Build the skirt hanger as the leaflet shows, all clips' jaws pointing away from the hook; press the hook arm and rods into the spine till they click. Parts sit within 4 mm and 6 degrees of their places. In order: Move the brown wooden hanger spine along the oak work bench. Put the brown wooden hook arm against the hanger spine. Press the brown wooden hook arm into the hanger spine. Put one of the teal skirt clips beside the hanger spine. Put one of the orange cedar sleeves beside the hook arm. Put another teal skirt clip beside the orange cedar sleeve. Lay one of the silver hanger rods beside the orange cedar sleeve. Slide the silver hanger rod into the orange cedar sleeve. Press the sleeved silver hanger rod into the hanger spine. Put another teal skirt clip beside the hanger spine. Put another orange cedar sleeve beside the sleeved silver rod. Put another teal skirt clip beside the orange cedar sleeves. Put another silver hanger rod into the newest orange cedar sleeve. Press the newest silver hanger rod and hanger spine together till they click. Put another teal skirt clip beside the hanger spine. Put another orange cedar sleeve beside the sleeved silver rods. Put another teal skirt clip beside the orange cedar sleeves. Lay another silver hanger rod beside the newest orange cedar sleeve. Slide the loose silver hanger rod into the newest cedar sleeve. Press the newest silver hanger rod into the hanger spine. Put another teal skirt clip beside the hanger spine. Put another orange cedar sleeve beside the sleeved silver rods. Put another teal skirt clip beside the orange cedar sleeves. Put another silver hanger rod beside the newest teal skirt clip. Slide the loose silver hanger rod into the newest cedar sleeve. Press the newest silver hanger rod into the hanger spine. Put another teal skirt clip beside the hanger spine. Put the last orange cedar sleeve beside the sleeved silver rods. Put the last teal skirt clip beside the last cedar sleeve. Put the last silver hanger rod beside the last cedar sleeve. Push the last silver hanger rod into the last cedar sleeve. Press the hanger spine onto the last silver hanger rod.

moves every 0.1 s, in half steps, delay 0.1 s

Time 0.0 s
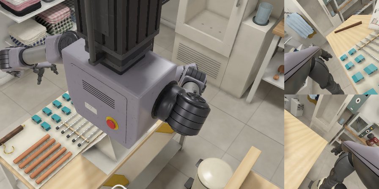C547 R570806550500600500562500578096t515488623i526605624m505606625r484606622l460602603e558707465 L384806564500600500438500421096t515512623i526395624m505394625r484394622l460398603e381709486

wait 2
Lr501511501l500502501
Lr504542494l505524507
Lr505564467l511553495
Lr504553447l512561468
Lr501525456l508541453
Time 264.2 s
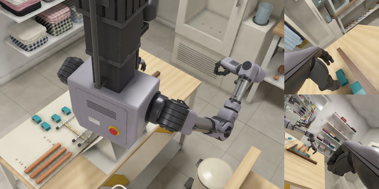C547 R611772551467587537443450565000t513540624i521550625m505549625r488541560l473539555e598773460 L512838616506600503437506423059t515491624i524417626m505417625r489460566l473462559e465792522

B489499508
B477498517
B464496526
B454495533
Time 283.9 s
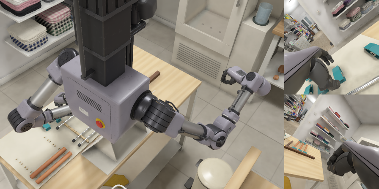C547 R617772536474587542454450574000t513540624i521550625m505549625r488541560l473539555e590773448 L407844544496600503578505438057t515489624i524417625m505417625r489460566l473463559e381775464

L498542501
L500524500
hold
hold
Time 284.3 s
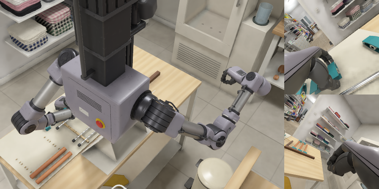C547 R617772536474587542454450574000t513540624i521550625m505549625r488541560l473539555e590773448 L407851544496600503579505438057t515489624i524417625m505417625r489460566l473463559e385777463

hold
Lt500495500i500504500m500503500
Lt500494500i499505500m500505500
Li499505500m500505500
Lt500496500i500505500m500505500
Lt500501500i500505500m500505500
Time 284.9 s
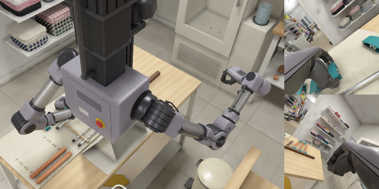C547 R617772536474587542454450574000t513540624i521550625m505549625r488541560l473539555e590773448 L407851544496600503579505438049t515485624i523421625m505421625r489460566l473463559e385777463

Lt500497500i500501500m500501500
Lt501492499i500502500m500502499r500500498l500500498
Li500501500m500501499r500500497
L500484500t501491499i500503500m500503499l500500497
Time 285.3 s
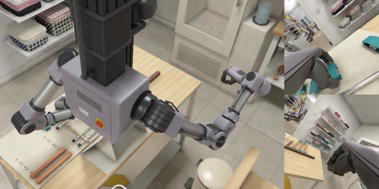C547 R617772536474587542454450574000t513540624i521550625m505549625r488541560l473539555e590773448 L407851544496600503579505438048t515485624i523422625m505422625r489460565l473463559e385777463

L502452499t500493499i500504499m500504499r500500497
L508436514500506500500t500494500i500505499m500505499r500500497l500500498
L521442539500516500500l500500498
L533460564500526500500r500500497l500500498
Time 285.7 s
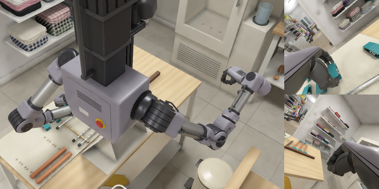C547 R617772536474587542454450574000t513540624i521550625m505549625r488541560l473539555e590773448 L408843545496600503577505437046t515483624i523422625m505422625r489460561l473463556e381775465

L542482580500532500500
L542496586500534500500i500504500r500499498l500499498
L545500587500536500500
L542500586500536500500
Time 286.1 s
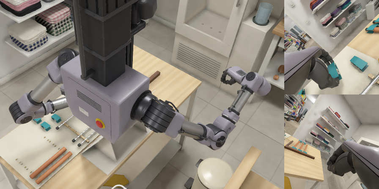C547 R617772536474587542454450574000t513540624i521550625m505549625r488541560l473539555e590773448 L416838562497600504561505421046t515484624i523422625m505422625r489460559l473462554e378778480

L546500589500536500500r500499499l500499499
L543498588500536500500
L545498587500536500500
L542500586502534499500
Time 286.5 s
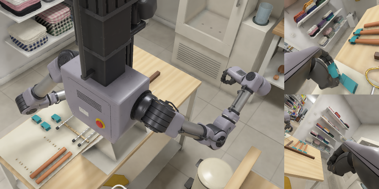C547 R617772536474587542454450574000t513540624i521550625m505549625r488541560l473539555e590773448 L425838582498600504537504407046t515484624i523422625m505422625r488458557l473461552e379782497

L545500587502536499500
L533498564500528500500
L515498530
L502502504
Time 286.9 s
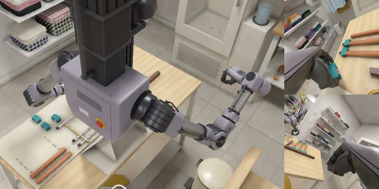C547 R617772537474587542454450574000t513540624i521550625m505549625r488541560l473539555e590773448 L434837600499600504512504401046t515484624i523422625m505422625r488458557l472461552e384786511

L499502498502500499500
hold
hold
L517500534499514498500
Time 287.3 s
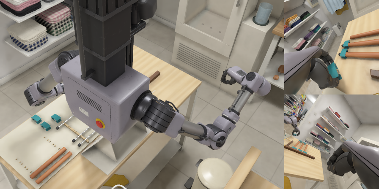C547 R617772536474587542454450574000t513540624i521550625m505549625r488541560l473539555e590773448 L434838600499600505511505401046t515484624i523422625m505422625r488458557l472461552e384786511

L535500570499528498500
L543498588502534499500
L544500586502534499500
L542500582501534497500
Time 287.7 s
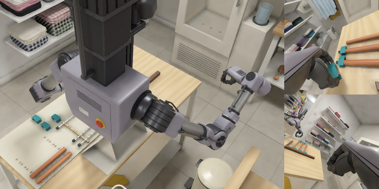C547 R617772537474587542454450574000t513540624i521550625m505549625r488541560l473539555e590773448 L440838613501600505494505400046t515484624i523422625m505422625r488458557l472461552e390788520

L541498585501534497500
L539498585502534499500
L541500585501534497500
L543500584501534497500
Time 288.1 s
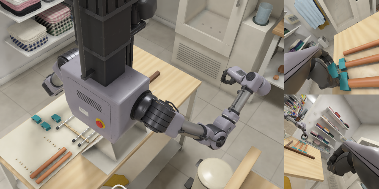C547 R617772536474587542454450574000t513540624i521550625m505549625r488541560l473539555e590773448 L449838632503600504468505405046t515484624i523422625m505422625r488458557l473461552e403789534

L542502586502534499500
L540510581502532499500
L537522574502530499500
L525548546502518499500
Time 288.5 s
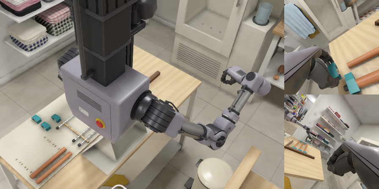C547 R617772536474587542454450574000t513540624i521550625m505549625r488541560l473539555e590773448 L458839650506600503445506416046t515484624i523422625m505422625r488458557l472461552e420785551

L512564517502506499500
L502550499
hold
hold
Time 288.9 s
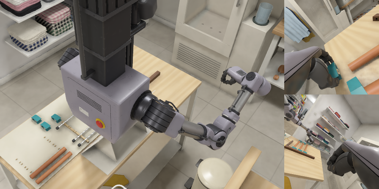C547 R617772536474587542454450574000t513540624i521550625m505549625r488541560l473539555e590773448 L462849656507600504438507421046t515484624i523422625m505422625r488458557l472461552e433779560

hold
L501502497
hold
hold
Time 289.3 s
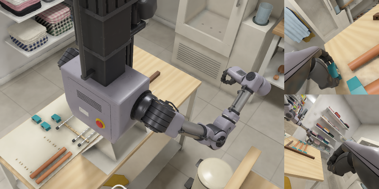C547 R617772536474587542454450574000t513540624i521550625m505549625r488541560l473539555e590773448 L462849656507600504439507421046t515484624i523422625m505422625r488458557l472461552e433779560

hold
L499510498502502499500
L498520496503502497500
L499520498
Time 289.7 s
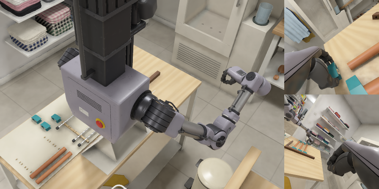C547 R617772536474587542454450574000t513540624i521550625m505549625r488541560l473539555e590773448 L462851656507600505438508422046t515484624i523422625m505422625r488458557l472461552e433779560

L500516500
hold
L500502500
hold
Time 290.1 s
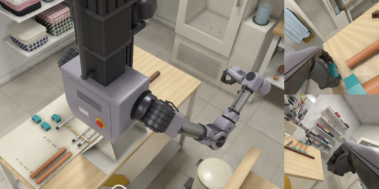C547 R617772536474587542454450574000t513540624i521550625m505549625r488541560l473539555e590773448 L462853656508600505438509422046t515483624i523423625m505422625r488458557l472461552e435778561

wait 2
Lt500497500i500502500m500502500
Lt500501500i500501500m500501500
Li500499500m500499500
Lt500501500
Lt500501500i500499500m500499500
Lt500502500i500499500m500499500
Lt500506500i500496500m500495500
Lt500507500m500496500
Lt500507500
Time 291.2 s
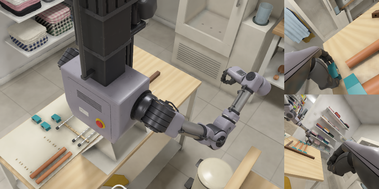C547 R617772536474587542454450574000t513540624i521550625m505549625r488541560l473539555e590773448 L462853656508600505438509422050t515485624i523420626m505420625r488458557l472461552e435778561

Lt500506500
Li500499500
hold
L499486498
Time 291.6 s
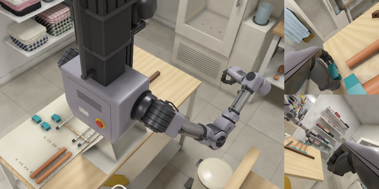C547 R617772536474587542454450574000t513540624i521550625m505549625r488541560l473539555e590773448 L462853656508600505438509422059t515490624i524417626m505417625r488458557l472461552e435778561

L497456497
L490434487502496499500t500499500r500501503l500501503
L486428467500488500500t500498500r500501505l500501505
L479448442497478499500t500497500r500501506
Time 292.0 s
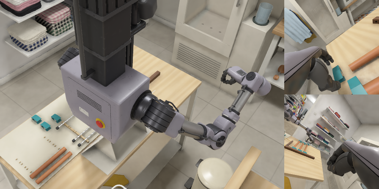C547 R617772537474587542454450574000t513540624i521550625m505549625r488541560l473539555e590773448 L460843654508600506440509420060t515492624i524417626m505417625r488459559l473461554e427782556

L473474418497470499500r500501505l500501504
L469496404497466499500r500500504
L468500403497464499500l500500502
L469500404497462499500l500500501
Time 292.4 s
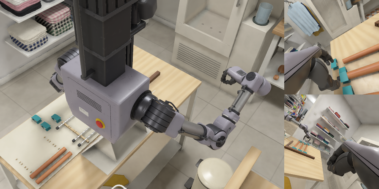C547 R617772536474587542454450574000t513540624i521550625m505549625r488541560l473539555e590773448 L454838636506600506460508409058t515490624i524417626m505417625r489460565l473463558e409789539

L467500405496462500500r500500501
L467502405496464500500
L466502403496462500500
L467502405496462502500
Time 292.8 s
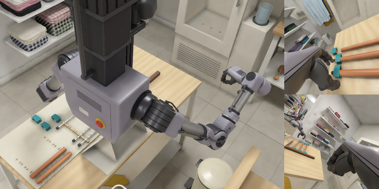C547 R617772536474587542454450574000t513540624i521550625m505549625r488541560l473539555e590773448 L447837615505600505487506401058t515490624i524417626m505417625r489460566l473462559e396790522

L466502403496462502500
L474502426498472501500
L487502466498488501500
hold
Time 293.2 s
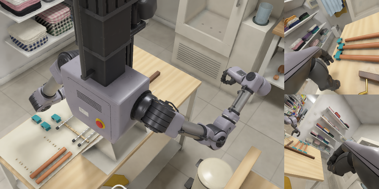C547 R617772536474587542454450574000t513540624i521550625m505549625r488541560l473539555e590773448 L441838597503600505511505401058t515490624i524417626m505417625r489460566l473463559e390791507

hold
hold
L487502460498484501500t500496500i500503500m500504500
L473500422497470499500t500492500i499507500m500507500
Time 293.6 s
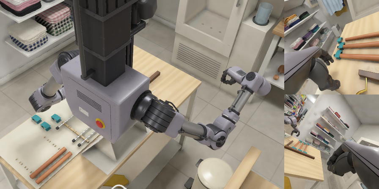C547 R617772536474587542454450574000t513540624i521550625m505549625r488541560l473539555e590773448 L441838596503600505513504401058t515490624i524417626m505417625r489460566l473463559e390791506

L469502404497466499500t500490500i499510500m500510500
L469502409496466502500t500489500i499511500m500511500
L470500411496464502500t500490500i499511500m500511500
L470500411498464501500t500491500i499508500
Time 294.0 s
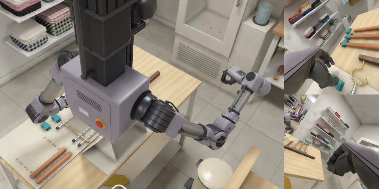C547 R617772536474587542454450574000t513540624i521550625m505549625r488541560l473539555e590773448 L434838576502600503538502407036t515479624i523428626m505428626r489460566l473463559e391791489

L467502410496464502500t500492500i499506500m500505500
L467502410496466502500t500497500i500504500m500504500
L470502411496466502500t500497500
L470504411496466502500t500498499i500504499m500503499r500500499
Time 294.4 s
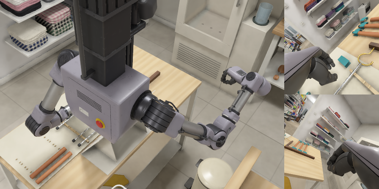C547 R617772536474587542454450574000t513540624i521550625m505549625r488541560l473539555e590773448 L426838553501600502564501423020t515471624i522436626m505436626r489460566l473463559e398787464

L472510416497468499500t500501500i500501500m500501500r500501500
L474514426497470499500t500499500
L483512455498482501500i500499500
Lt500499500
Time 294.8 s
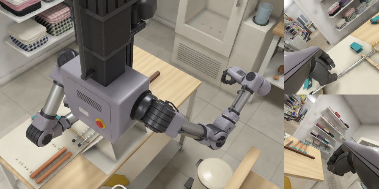C547 R617772536474587542454450574000t513540624i521550625m505549625r488541560l473539555e590773448 L422840538501600500578500437018t515470624i522437626m505437625r489460566l473463559e403782452

Lr500499500
hold
hold
L500522500
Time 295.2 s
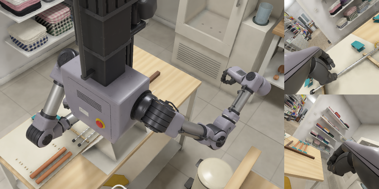C547 R617772536474587542454450574000t513540624i521550625m505549625r488541560l473539555e590773448 L421840538500600500578500438017t515469624i522437625m505437626r489460566l473463559e403782450

L500542500
L500546500
L500542500
L500526500
